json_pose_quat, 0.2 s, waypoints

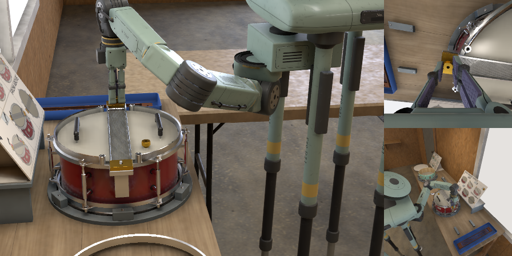R 611 -87 1007, 0 0 -100, -4 100 0, 20. Base. Camera 826 1581 1658, -23 -88 -41, -97 25 1
{"arm": {"position": [0.611, -0.087, 1.007], "rotation": [0.002, -0.019, 1.000, -0.001], "gripper": 0.020}, "base": [0.000, 0.000, 0.000]}

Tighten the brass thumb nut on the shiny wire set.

{"arm": {"position": [0.611, -0.086, 1.007], "rotation": [0.002, -0.015, 1.000, -0.002], "gripper": 0.013}}
